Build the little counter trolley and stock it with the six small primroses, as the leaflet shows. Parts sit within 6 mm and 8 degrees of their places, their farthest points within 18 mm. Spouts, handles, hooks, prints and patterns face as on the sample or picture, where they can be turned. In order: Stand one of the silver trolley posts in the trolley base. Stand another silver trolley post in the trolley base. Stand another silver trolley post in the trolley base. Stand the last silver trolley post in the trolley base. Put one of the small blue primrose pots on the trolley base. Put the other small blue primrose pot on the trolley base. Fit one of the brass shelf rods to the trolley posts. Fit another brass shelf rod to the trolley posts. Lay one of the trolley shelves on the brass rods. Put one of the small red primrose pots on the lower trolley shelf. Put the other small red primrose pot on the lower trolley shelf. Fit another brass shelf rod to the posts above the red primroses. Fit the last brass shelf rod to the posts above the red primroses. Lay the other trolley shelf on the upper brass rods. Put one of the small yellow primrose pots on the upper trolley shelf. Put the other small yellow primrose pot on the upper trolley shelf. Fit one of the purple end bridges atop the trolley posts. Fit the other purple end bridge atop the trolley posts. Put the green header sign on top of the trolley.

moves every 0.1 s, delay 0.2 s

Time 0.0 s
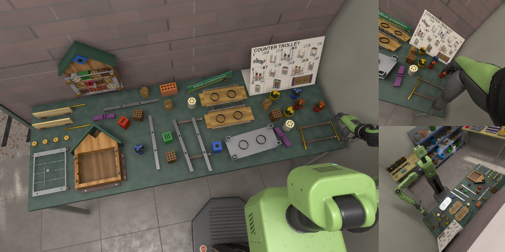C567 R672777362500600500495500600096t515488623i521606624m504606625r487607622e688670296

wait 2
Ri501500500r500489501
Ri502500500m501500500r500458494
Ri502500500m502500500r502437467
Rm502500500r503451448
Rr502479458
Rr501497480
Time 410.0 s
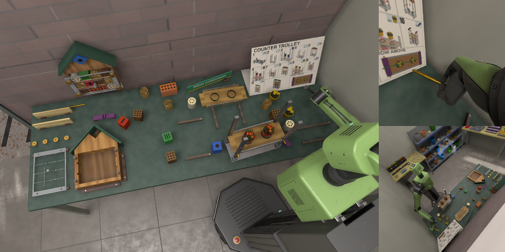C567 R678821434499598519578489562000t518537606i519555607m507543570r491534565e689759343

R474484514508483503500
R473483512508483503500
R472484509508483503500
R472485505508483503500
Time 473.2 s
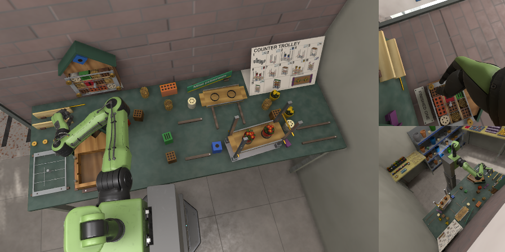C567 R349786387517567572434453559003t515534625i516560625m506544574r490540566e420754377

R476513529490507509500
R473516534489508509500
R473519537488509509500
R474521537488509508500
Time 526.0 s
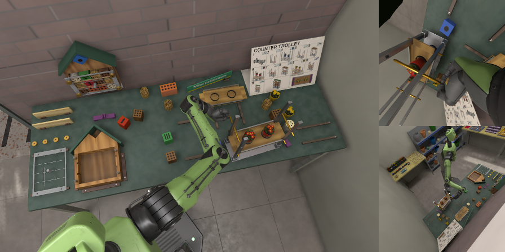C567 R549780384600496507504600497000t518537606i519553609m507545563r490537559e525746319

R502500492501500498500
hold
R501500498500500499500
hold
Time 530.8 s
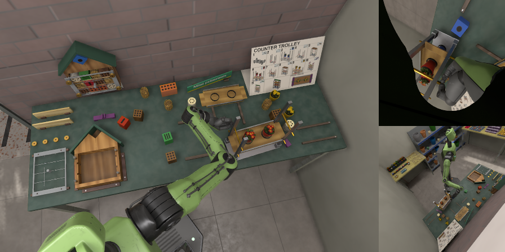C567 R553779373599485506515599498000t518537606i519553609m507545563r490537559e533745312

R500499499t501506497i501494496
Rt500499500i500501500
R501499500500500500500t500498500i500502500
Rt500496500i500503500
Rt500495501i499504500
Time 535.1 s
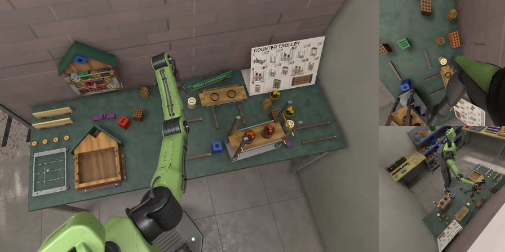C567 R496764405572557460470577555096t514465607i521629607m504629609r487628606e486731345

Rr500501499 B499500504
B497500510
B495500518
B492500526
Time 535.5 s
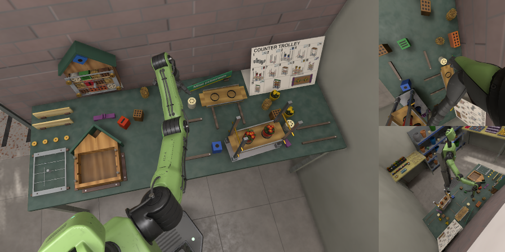C567 R495764405572557460470578555096t515464606i521630607m504630608r487631605e486731345

R498499499 B490500533
B487499540
B485499547
R499500499500499500500 B483499554
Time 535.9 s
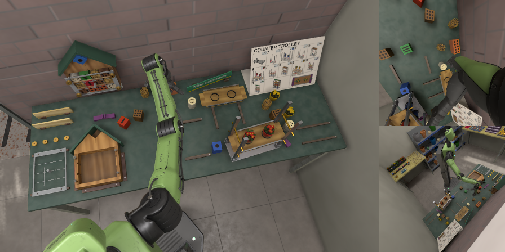C567 R483764404575557466465577553096t515464606i521630607m504630608r487631605e479731343

B482499560
B480498566
B478498571
B476498576
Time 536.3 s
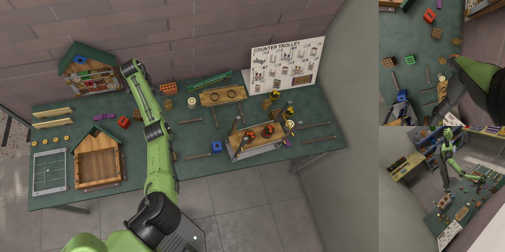C567 R460764400579557478457577546096t515464606i521630607m504630608r487631605e465731340

R500499499 B475498579
B473497584
B472497587
B472497589
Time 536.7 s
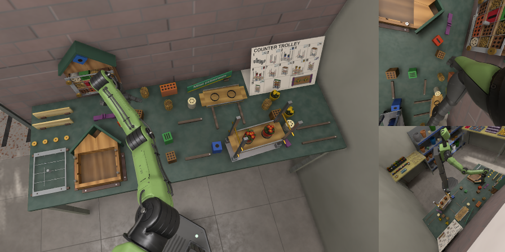C567 R431764389582557496448577536096t515464606i521630607m504630608r487631605e449731331

B472497589
B471496590
B470496590
B470496589
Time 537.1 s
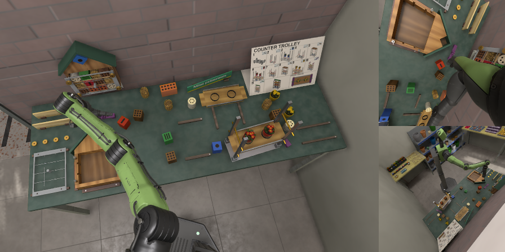C567 R399764368580557517441578522096t515464606i521630607m504630608r487631605e431731317

B470496586
B471496585
B472496582
B473497579
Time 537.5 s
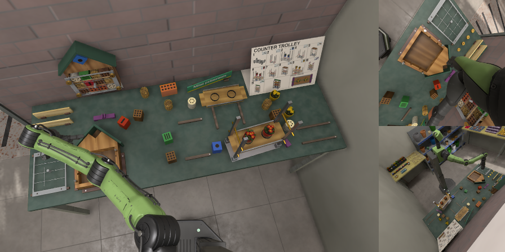C567 R376764343574557535437577507096t515464606i521630607m504630608r487631605e421731303

B473497575
B474497572
B476497570
B478497565
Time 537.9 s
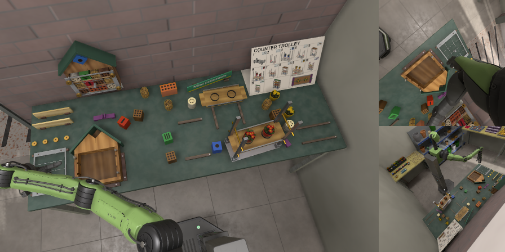C567 R358764308562557554438578490096t515464606i521630607m504630608r487631605e411731279

B479497561
R499500501 B480497555
B482498550
B485498545
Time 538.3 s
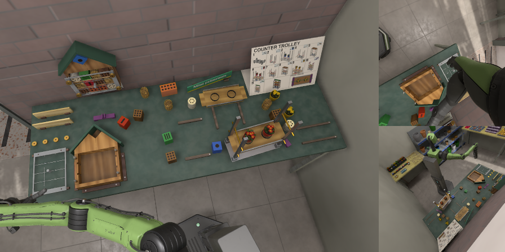C567 R350764281551557565441578479096t515464606i521630607m504630608r487631605e408731262

B487498540
B489498534
B491498527
R500500501 B493498521
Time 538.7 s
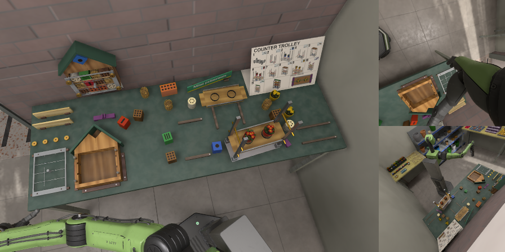C567 R349764263543557570444577471096t515464606i521630607m504630608r487631605e408731251

B495498515
R500500501500501500500 B498498508
B497498504
B490498503
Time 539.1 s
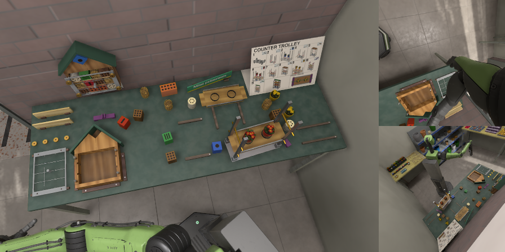C567 R349764257540557572445577469096t515464606i521630607m504630608r487631605e409731248

B478498501
R503498501 B465499495
B455499488
B446500487
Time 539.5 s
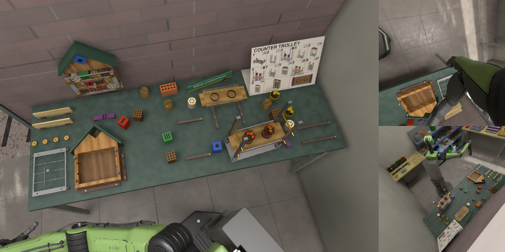C567 R354765256538556573446578468096t515464606i521630607m504630608r487631605e415731250

B439501488
B435501489
B433501492
B434502493
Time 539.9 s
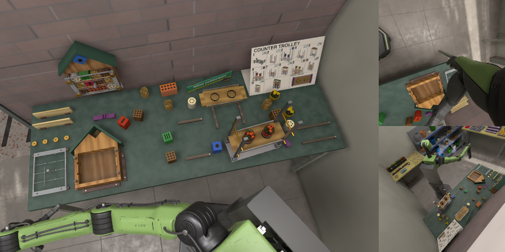C567 R374764275539557573445578468096t515464606i521630607m504630608r487631605e434731267

B436502493
B441502496
B449502498
B457502498
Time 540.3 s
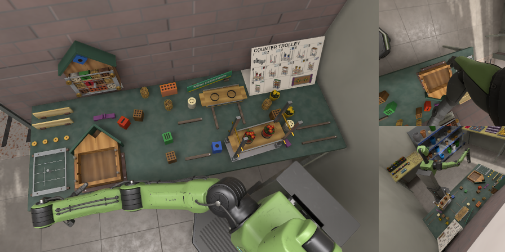C567 R396764294539557572445577469096t515464606i521630607m504630608r487631605e455731285

B467502500
B479502501
B491502502
B499502500
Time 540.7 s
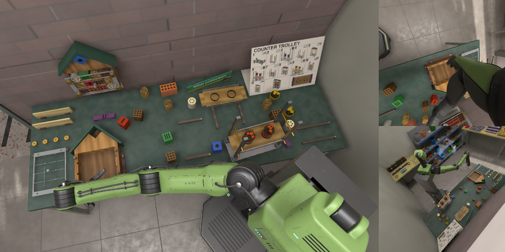C567 R408764305540557572445577469096t515464606i521630607m504630608r487631605e467731295

B501502493
B501502484
B500502474
R502499503 B500502467
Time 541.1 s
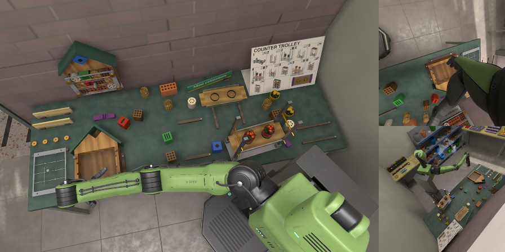C567 R408764308541557571444578471096t515464606i521630607m504630608r487631605e468731298

B499502460
R499500500 B500502454
R500500500 B500502448
B500502442
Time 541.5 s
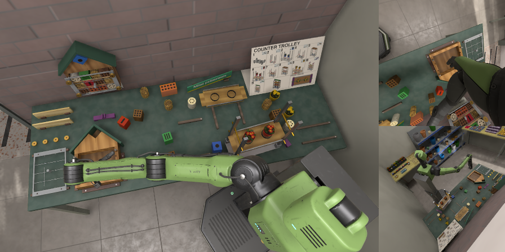C567 R414764328549557566441578477096t515464606i521630607m504630608r487631605e472731311

R501500501 B500502436
R501499502 B500502432
R500499501500500500500 B501502427
B501502424
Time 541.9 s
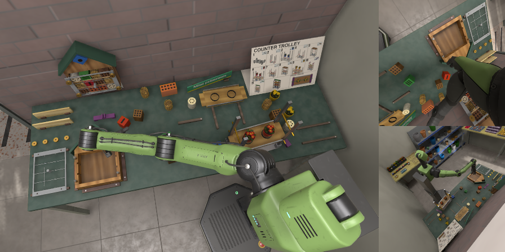C567 R429764360561557556438578489096t515464606i521630607m504630608r487631605e483731332

B501502420
R501500500 B500502418
B501502417
B501502416
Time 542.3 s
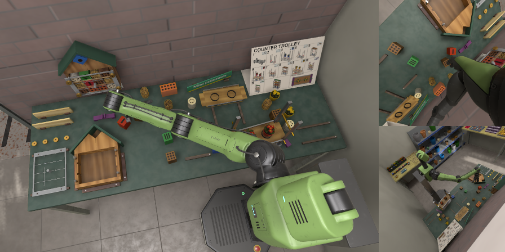C567 R454764394572557540437578503096t515464606i521630607m504630608r487631605e500731354

B501502415
B501502415
B501502416
B501502418
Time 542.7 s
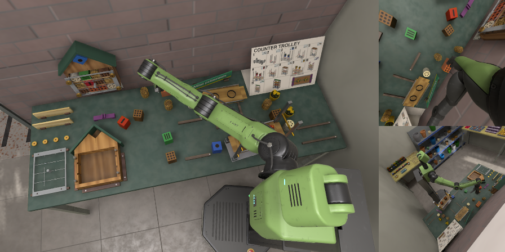C567 R486764419579557523440578517096t515464606i521630607m504630608r487631605e518731368

B501502420
B501502423
B501502426
B501502431
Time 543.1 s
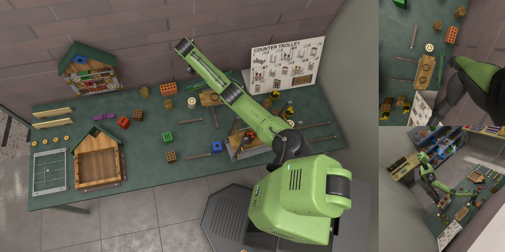C567 R530764441582557501446578533096t515464606i521630607m504630608r487631605e552731384

B501502437
R499500499 B500502442
B500502447
B501502455
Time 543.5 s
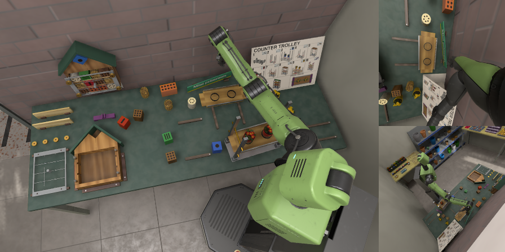C567 R561764447581557486453578542096t515464606i521630607m504630608r487631605e569731387

B501502462
B501502467
R499500499 B500503474
R499499499 B500503482
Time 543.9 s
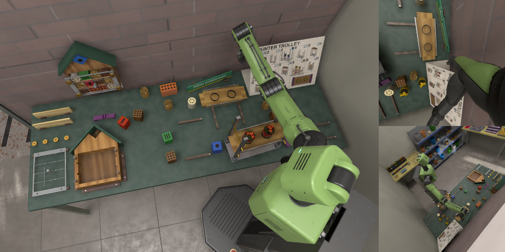C567 R586764449578557475459578548096t515464606i521630607m504630608r487631605e589731388

R499499499 B501503490
hold
hold
hold
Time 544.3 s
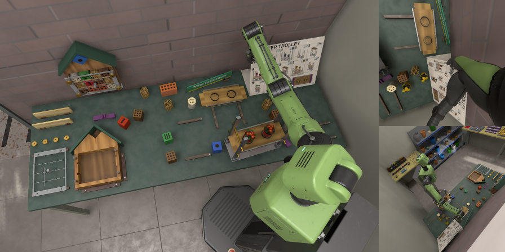C567 R593764448577557472461577549096t515464606i521630607m504630608r487631605e593731388

hold
R498502500501501501500t500502502i500496503m500498502r500497502 B500500500
R492507501503503501500t500509508i500488510m500489509r500489509
R484513502506505503500i500497501m500499500r500494505
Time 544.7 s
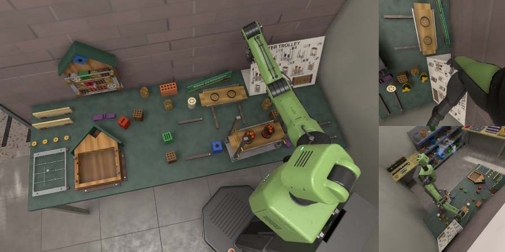C567 R593764448577557472461577550096t515464606i521630607m504630608r487631605e593731388

R478519502509507504500t500511507i500493503m500496501r500495504
R473525502511509505500t500500501i500495503m500495504r500496503
R470529502513510507500t500498499i500499502m500497504
R469530501514510508500t500498499i500499502m500497504
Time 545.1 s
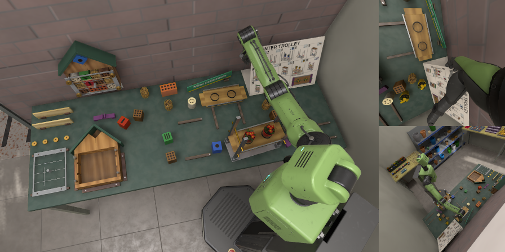C567 R583773449571565472463568563096t515475615i521620614m504623613r488622612e590735386

R469531500513510509500t500501501i500498502m500497503r500499501
R470531499512509510500t500503502m500497502
R471530498512509511500t500512505i500493503m500495501
R473530497512509511500t500502500i501500500m500499500
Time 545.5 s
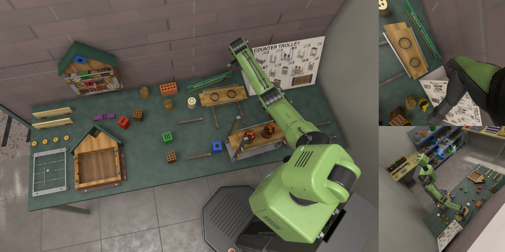C567 R572784450560576476465552578096t515474615i521619616m504620618r488619614e588741382

R475530497512509512500t500499499
R477531495511509513500i500503499
R479530494510508513500
R481530493510508514500
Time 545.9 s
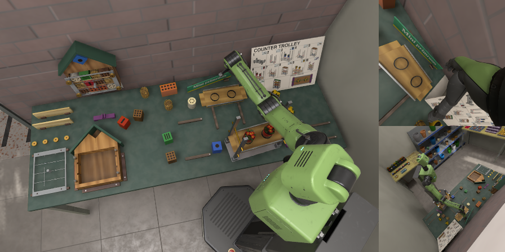C567 R559800449541590484471529591096t515477616i521618617m504618618r488619614e588751374

R483529492509508515500
R488528491509507515500
R491526490508506515500
R495523491507505513500
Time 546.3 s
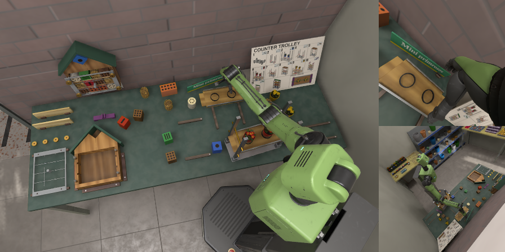C567 R551812446520598494477510597096t515476616i521618617m504618618r488619614e592759366

R498518492505504510500
R500512495504502507500
R501507497502501504500
R501504499501501502500
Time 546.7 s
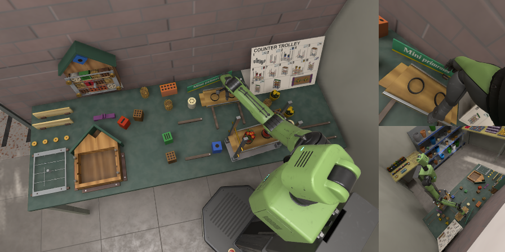C567 R549820443505600501482500598096t515476616i521618617m504618618r488619614e597764361

hold
hold
hold
hold
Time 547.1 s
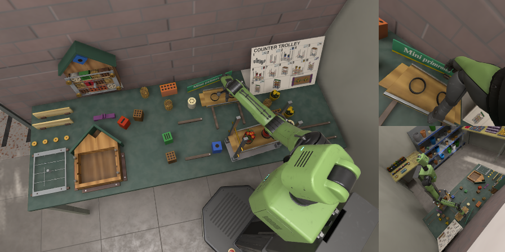C567 R550822443502600503483498599096t515476616i521618617m504618618r488619614e598765360

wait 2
R500504500
R501509500
R501517499500499501500
R500522500500499501500
R500523500499499501500
R500520500
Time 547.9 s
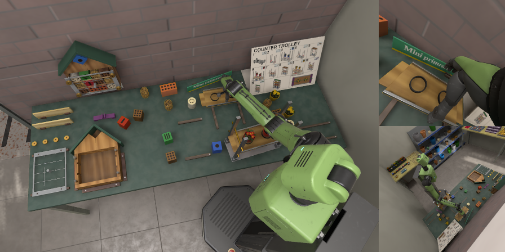C567 R550825443502600503482498598096t515476616i521618617m504618618r488619614e598765360

R500516500
R500512500500499500500
R500510500
R500509500499500500500
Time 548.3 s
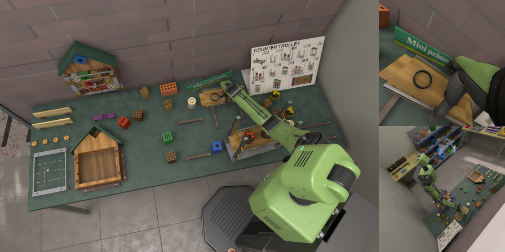C567 R550835443501600501481499598096t515476616i521618617m504618618r488619614e594764360

R500508500
R500506500
hold
hold
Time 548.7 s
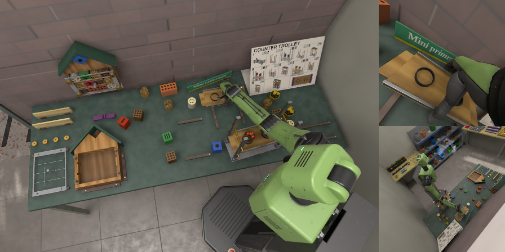C567 R550839443501600500481500598096t515476616i521618617m504618618r488619614e592763361

hold
R500500500t500504503i500495503m500495503r500495503
hold
Ri500495503m500495503r500495503
Rt500503501i500495503m500496503r500496503
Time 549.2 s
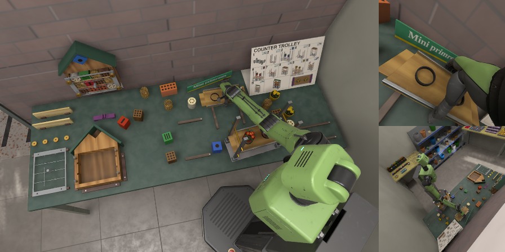C567 R550839443501600500481500598096t515478617i521615618m504615620r488616616e591763361

Rt500497499m500496503r500496503
Rt500497498i500501500m500496503r500495503
Ri500501499m500495502r500494502
Rm500494501r500494501
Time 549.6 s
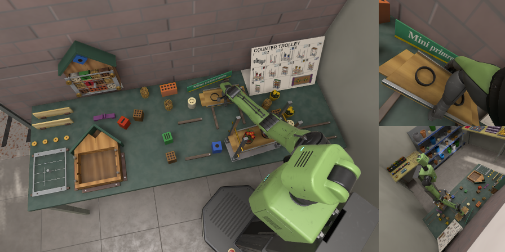C567 R550839443500600500481500598096t515478618i521612621m504610624r488611620e591763361

Rt500506502i500494502m500497500
Rt500522507i500486505m500494501r500496501
Rt501536508i500478506m500489501r500493502
Rt500539507i499477505m500485502r500490502
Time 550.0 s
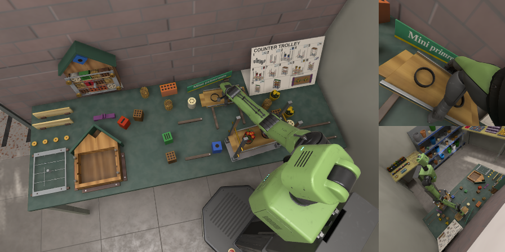C567 R550839443501600500481500598096t515477617i521611621m504607625r488606621e592763361

hold
hold
Ri500477505
Rt501537505
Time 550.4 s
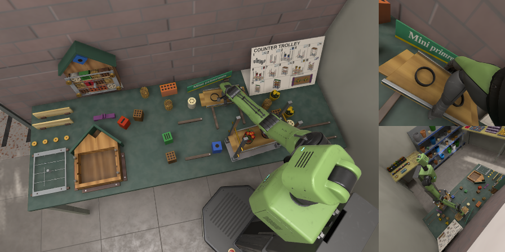C567 R550839443501600500481500598096t515481620i520608622m504607625r487607621e591763361

hold
Rr501499502
Rm501483501r502497503
Rt501535504i500475505r502494504
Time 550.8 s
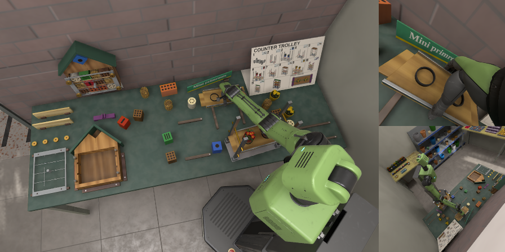C567 R549839443501600499480501598096t514482620i520609622m504608625r487608620e591763362

Rr502491503
Rr501488503
Rr500491502
hold
hold
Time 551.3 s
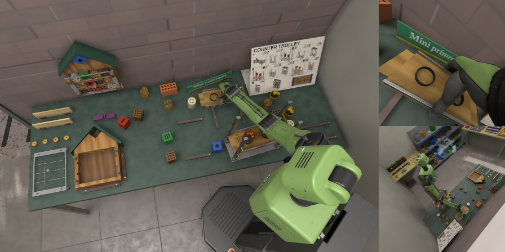C567 R549838443501600499480501598096t514483621i521610621m504609625r488610621e590763362

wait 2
R504499502
R504495502
R504490502
R504483502503501500500
R502478501
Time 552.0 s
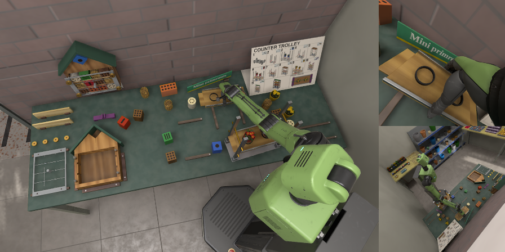C567 R549838443501600499481501598096t518483621i521610621m504609625r488609622e591763361

R501476500
R500474500501501499500
R500475500501501499500
R499481500
